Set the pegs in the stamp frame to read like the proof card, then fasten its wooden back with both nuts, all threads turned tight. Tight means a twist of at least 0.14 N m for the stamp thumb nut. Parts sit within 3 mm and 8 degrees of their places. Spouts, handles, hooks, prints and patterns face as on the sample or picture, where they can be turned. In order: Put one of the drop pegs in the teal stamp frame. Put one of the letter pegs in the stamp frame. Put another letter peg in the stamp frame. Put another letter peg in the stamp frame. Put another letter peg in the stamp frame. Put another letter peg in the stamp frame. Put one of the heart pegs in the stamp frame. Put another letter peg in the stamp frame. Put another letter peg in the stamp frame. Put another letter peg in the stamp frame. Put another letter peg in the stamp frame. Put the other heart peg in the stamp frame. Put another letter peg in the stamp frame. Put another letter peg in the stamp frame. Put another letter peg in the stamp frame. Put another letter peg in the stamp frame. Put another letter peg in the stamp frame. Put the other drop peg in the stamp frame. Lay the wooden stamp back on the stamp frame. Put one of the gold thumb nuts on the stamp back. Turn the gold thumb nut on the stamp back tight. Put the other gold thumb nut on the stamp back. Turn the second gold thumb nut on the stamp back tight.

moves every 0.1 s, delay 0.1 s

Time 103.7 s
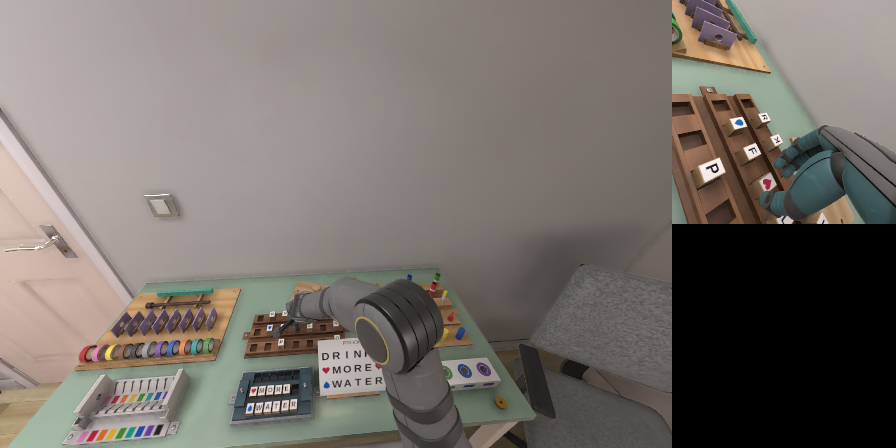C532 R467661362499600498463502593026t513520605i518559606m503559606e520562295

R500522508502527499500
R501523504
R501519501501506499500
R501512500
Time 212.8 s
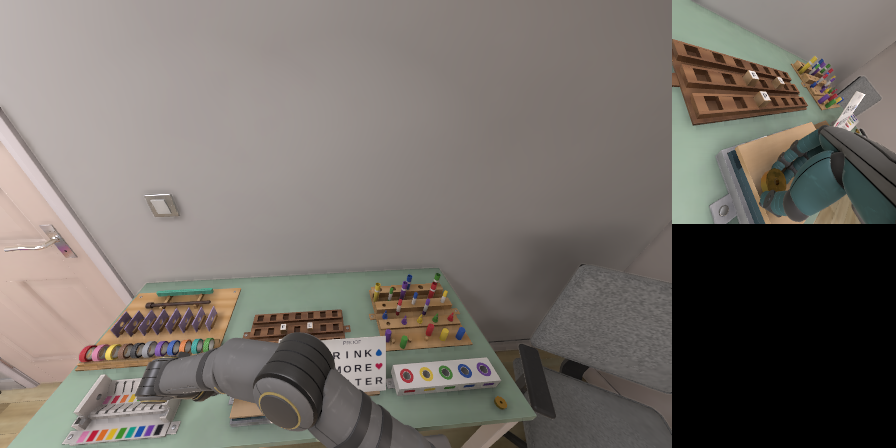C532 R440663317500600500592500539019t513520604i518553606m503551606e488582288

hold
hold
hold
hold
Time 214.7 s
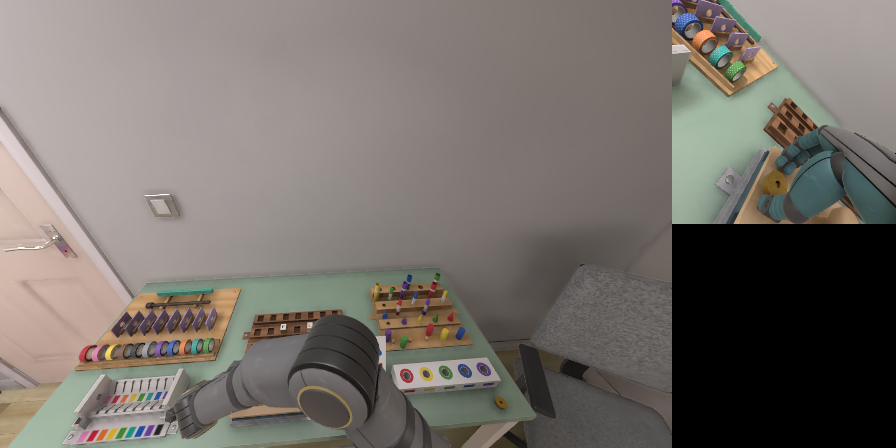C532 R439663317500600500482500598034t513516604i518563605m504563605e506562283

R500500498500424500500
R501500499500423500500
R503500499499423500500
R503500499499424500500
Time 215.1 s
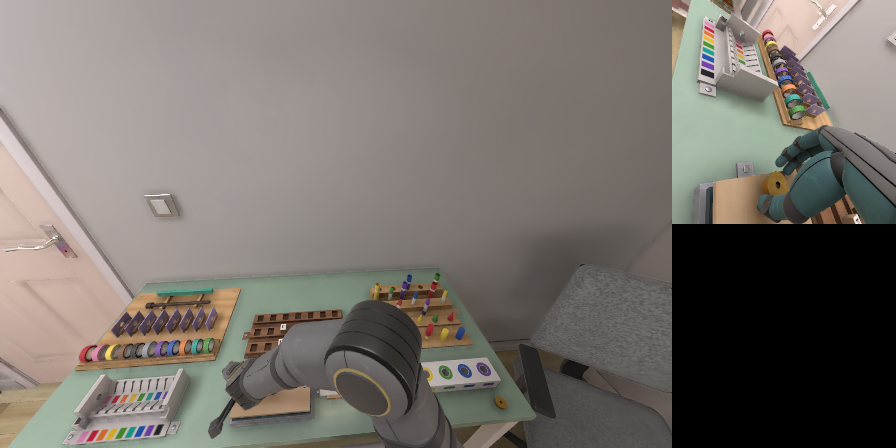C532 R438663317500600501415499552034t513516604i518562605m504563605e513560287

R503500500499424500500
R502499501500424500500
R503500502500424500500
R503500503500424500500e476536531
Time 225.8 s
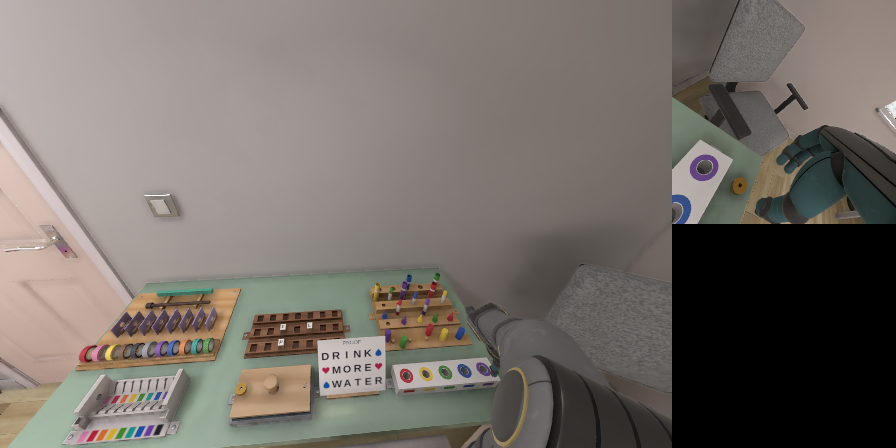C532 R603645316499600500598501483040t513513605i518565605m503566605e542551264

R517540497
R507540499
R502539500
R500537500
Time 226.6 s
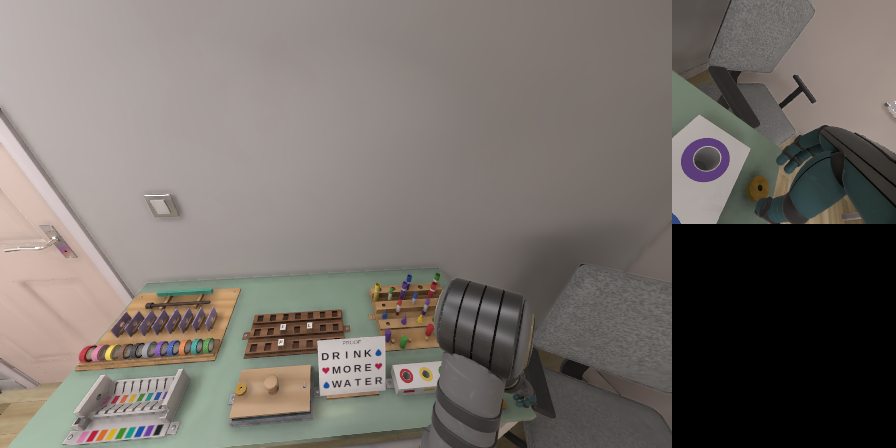C532 R609668314500600500598500482040t513513605i518565605m503566605e543557292

hold
hold
hold
R501506500
R502511500
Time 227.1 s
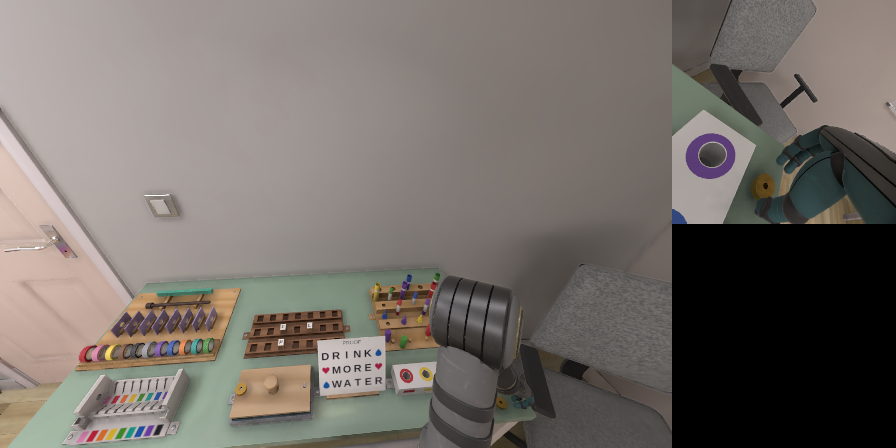C532 R609670314500600500598500482040t513513605i518565605m503566605e543559295

R502517500
R501517501
R500513501
hold
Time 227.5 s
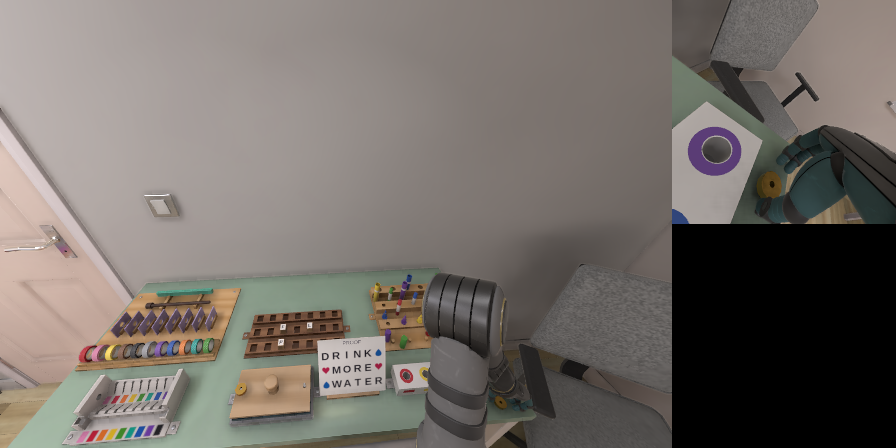C532 R609674314500600500598500482040t513513605i518565605m503566605e542562300

hold
hold
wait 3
R500500499
hold
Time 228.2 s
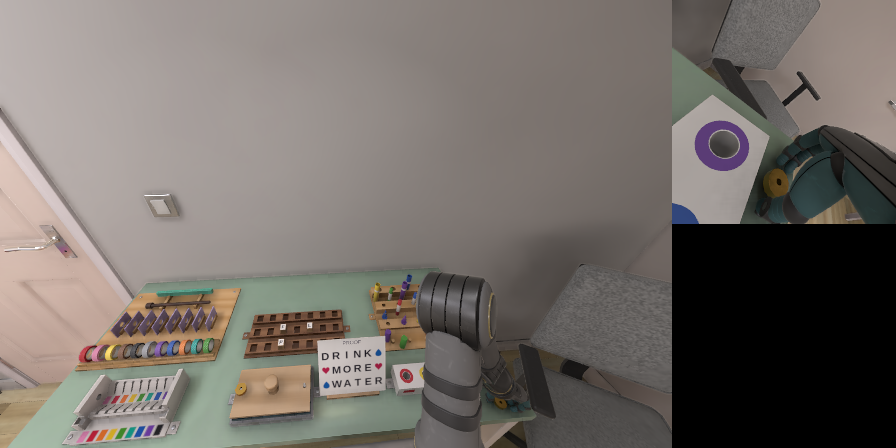C532 R609676314500600500598500482040t513513605i518565605m503566605e542564302

hold
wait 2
Rt500506500i500495500m500495500
hold
Ri500495500m500495500
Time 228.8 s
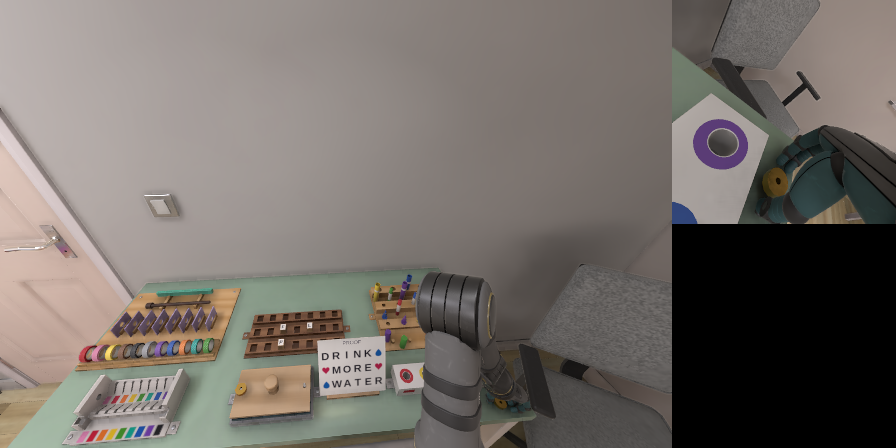C532 R609676314500600500598500482035t513515605i518563605m503563605e541564302

Rt500505500i500495500m500495500
Rt500505500i500495500m500495500
Rt500505500i500495500m500495500
Rt500505500i500495500m500495500
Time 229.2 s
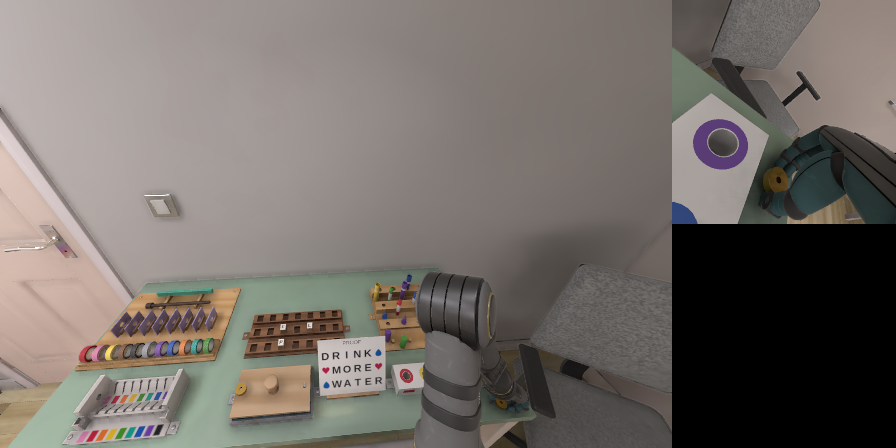C532 R609676314500600500598500482025t513520605i518558605m503558605e541564302

Rt500500499i500501500m500495500
Rt500503499i500498499m500499499
Rt500509498i500495499m500499499
Rt501515497i499492498m500498499
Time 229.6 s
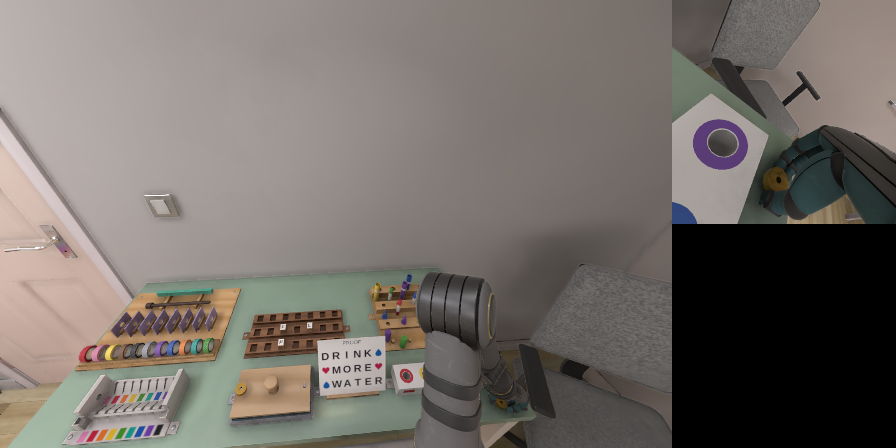C532 R609676314500600500598500482022t513521605i518556605m503554605e541564302

Rm500497499
R500496500i499491498m500495499
R500489500m501495498
R500477501
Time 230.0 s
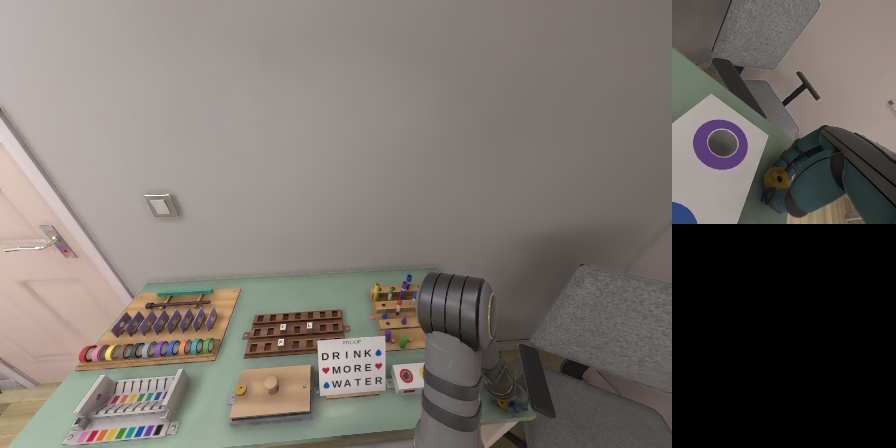C532 R609675314500600500598500482020t513523605i517556606m503555605e542563301

R500463501t501513496
R498453506i500491497
R496447513t501515495i500490497m500495498
R494450517t502517495i500489497m500494498
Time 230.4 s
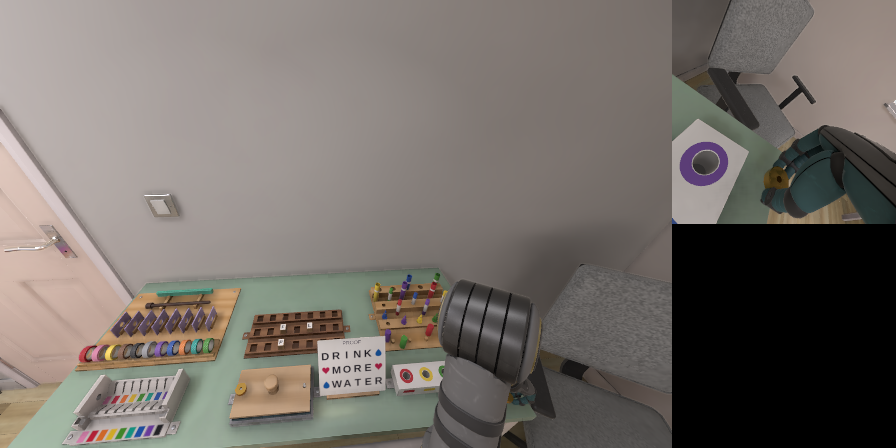C532 R609662315500600500598500482020t513523605i518555605m504555605e543555286

R495459516
R496472511
R498484507i499489496
hold
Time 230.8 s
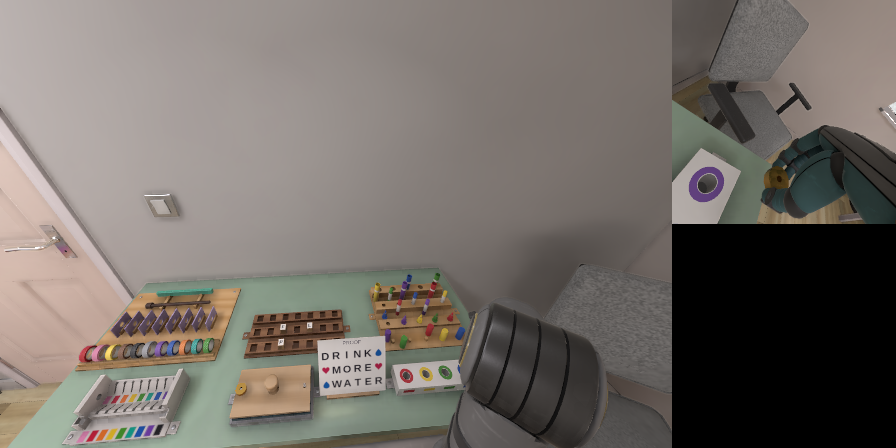C532 R607652319500600500598500482019t513523604i519555606m503555605e543552278

hold
hold
hold
B500502500
B500507500
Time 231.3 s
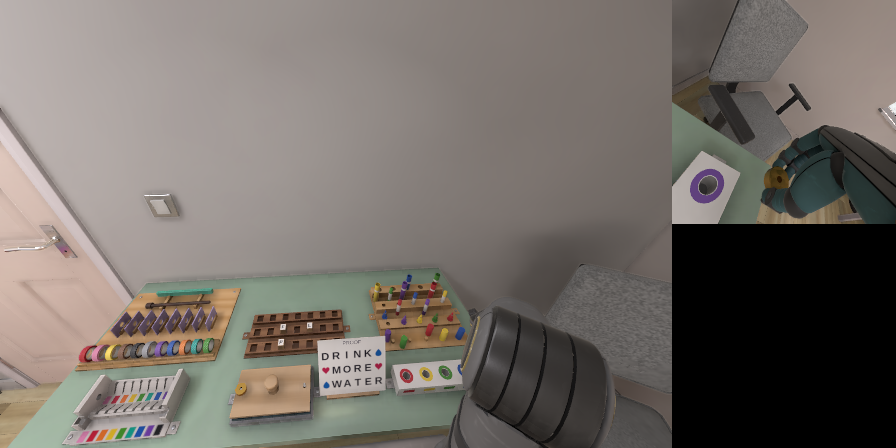C532 R607651320500600500598500482019t513523604i519555605m503554605e543552277

B500516500
B500525500
B499534500
B499542500
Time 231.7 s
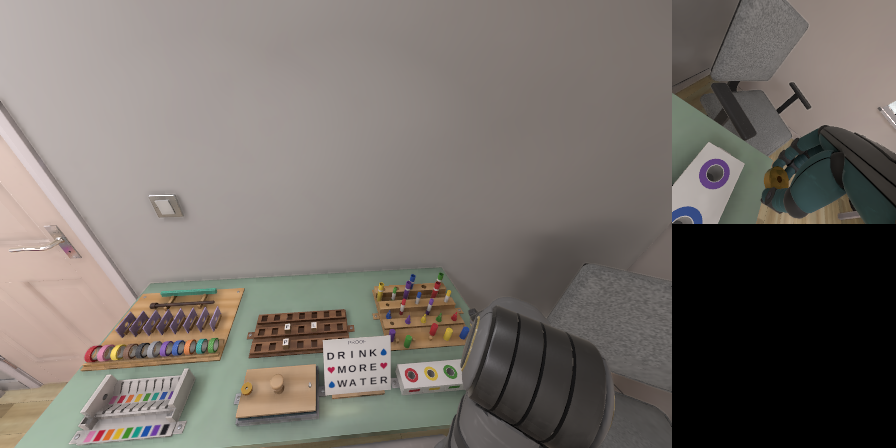C532 R602654317500600500598500482019t513523604i519555605m503554605e537556275

B499549500
B500556500
B500561500
B499566500
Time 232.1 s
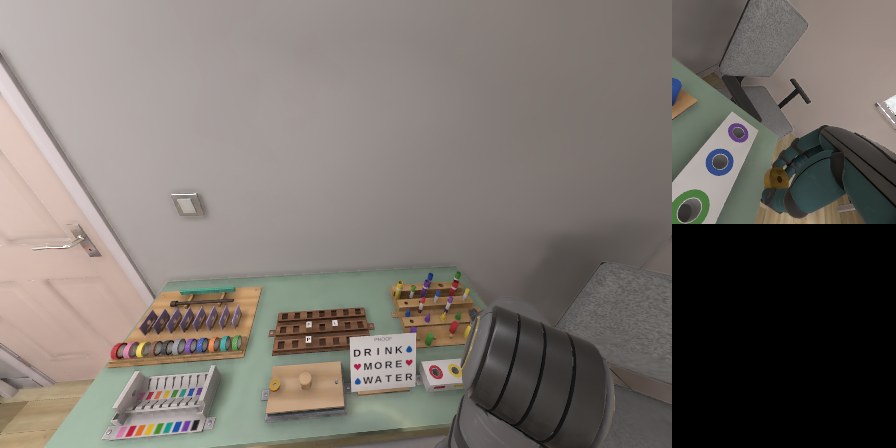C532 R603653318500600500598500482019t513523604i519555605m503554605e538554275

B499570500
B499574500
B499576500
B499576500
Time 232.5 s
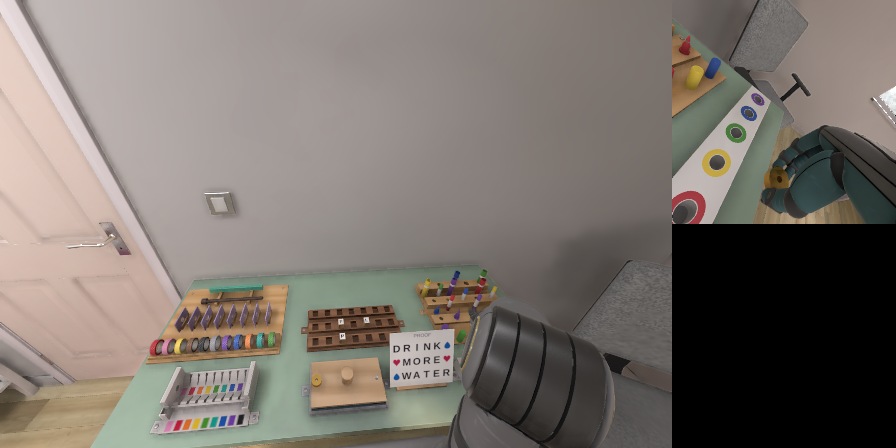C533 R602652317500600500598500481019t513523604i519555605m503554605e537554275

B499576500
B499574500
B499572500
B500569500
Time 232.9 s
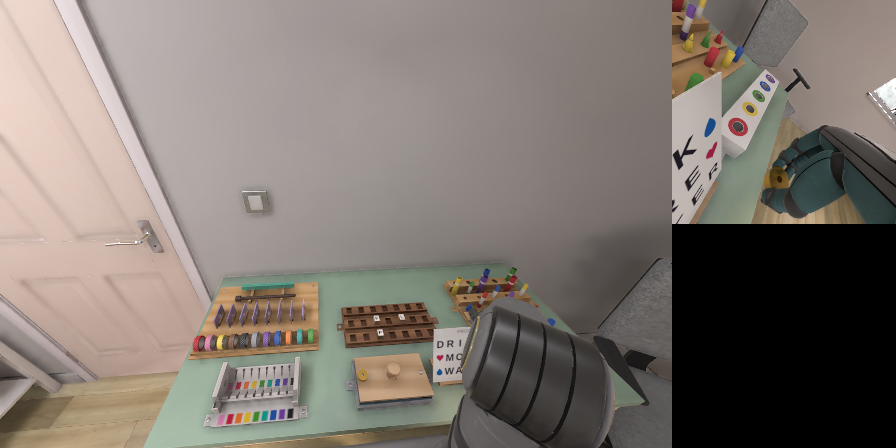C533 R603655317500600500598500483019t513523604i519555605m503554605e539557274

B500565500
B499559500
B499552500
B499546500
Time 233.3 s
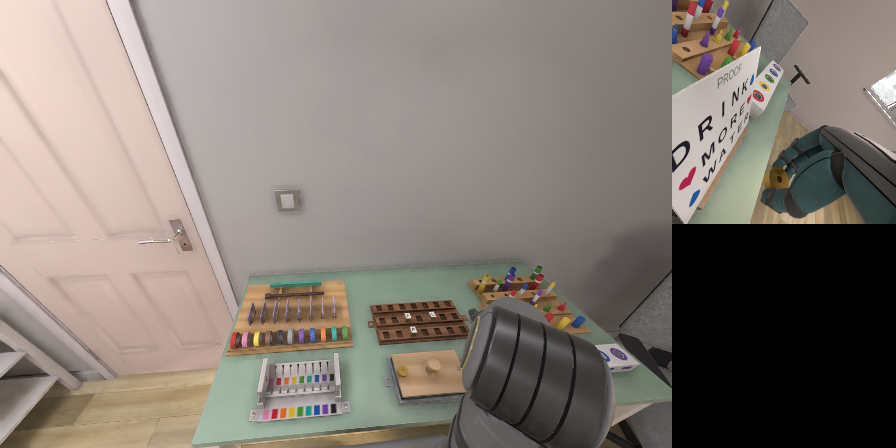C532 R606650317500600500598500483019t513523604i519555605m503554605e542552274

Rt503517495i498489497 B500538500
B500530500
B500521500
B500513500
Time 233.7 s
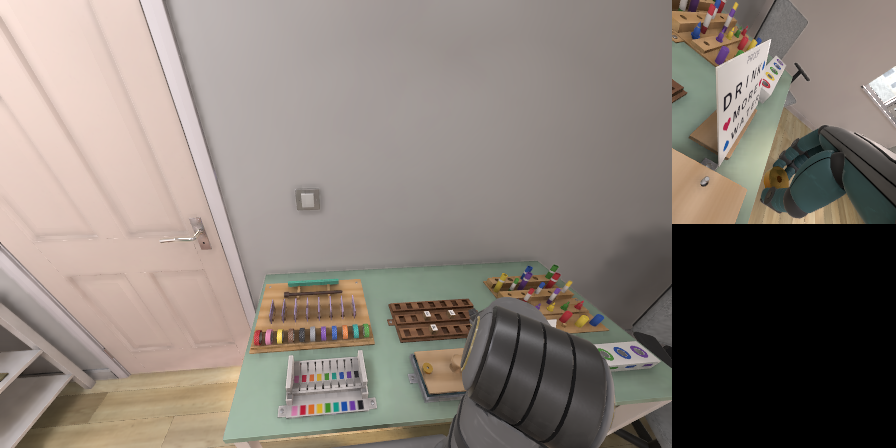C532 R605653317500600500598500481019t514523605i518556605m503554605e541555275

hold
hold
hold
hold
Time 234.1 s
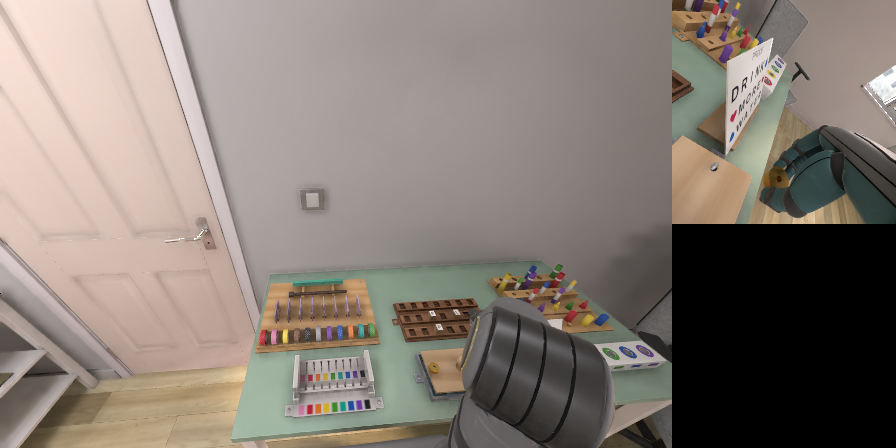C533 R604654318500600500598500481019t514523605i517556605m503554605e539556276

hold
R501499506500502500500
R502500513500504500500t500516495
R503503525500508500500
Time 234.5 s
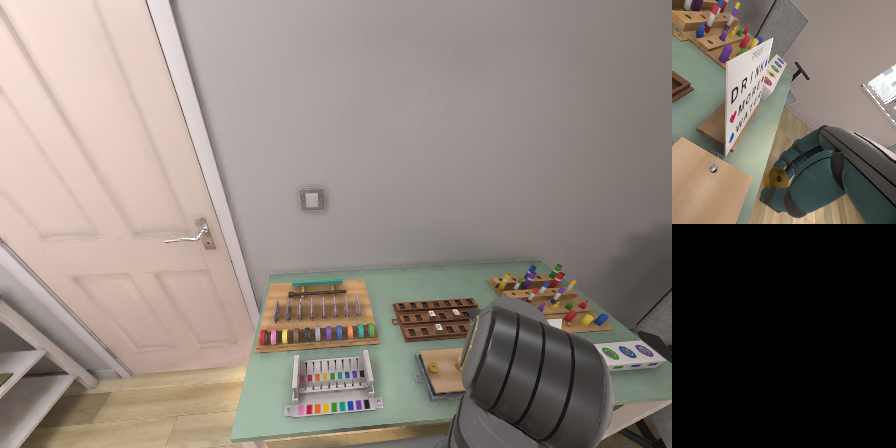C533 R604654319500600500598500480019t514523605i517556605m503554605e539556277

R503507534500510500500
R503510535500510500500
R502511529500508500500
R501508517500505500500
